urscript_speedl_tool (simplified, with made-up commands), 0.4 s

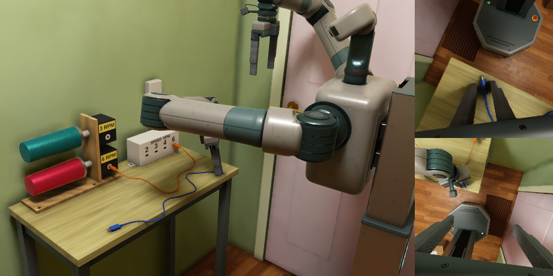R 211 310 1431, 0 100 0, 56 0 83, 128. L 69 697 1367, 21 98 -2, -10 0 -99, 29. Base. Camera 712, 1 38 92, 100 -4 0

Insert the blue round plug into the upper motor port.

right: speedl(in_tool([0.000, 0.000, 0.000, 0.00, 0.00, 0.00]), a=5)
right: rq_move(0)
left: speedl(in_tool([-0.001, 0.001, -0.001, -0.01, 0.00, 0.02]), a=5)
left: rq_move(255)
set_base([0.000, 0.000, 0.000])
